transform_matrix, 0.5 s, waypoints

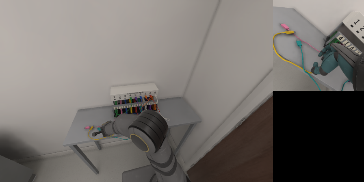R 435 263 910, 3 14 -99, 100 -10 2, 13, tips 14 21 91, 15 58 91, 5 36 62. Base. Camera 25 141 1542, 79 -17 -59, -21 -98 0
matrix: 0.092 0.995 0.033 0.435 0.986 -0.096 0.139 0.263 0.142 0.020 -0.990 0.910; gripper: 0.013; thumb: 0.014 0.021 0.091; index: 0.015 0.058 0.091; middle: 0.005 0.036 0.062
base: 0.000 0.000 0.000

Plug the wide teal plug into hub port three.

matrix: 0.390 0.895 0.216 0.462 0.784 -0.446 0.431 0.314 0.482 0.001 -0.876 0.923; index: 0.014 0.058 0.092; middle: 0.005 0.036 0.063
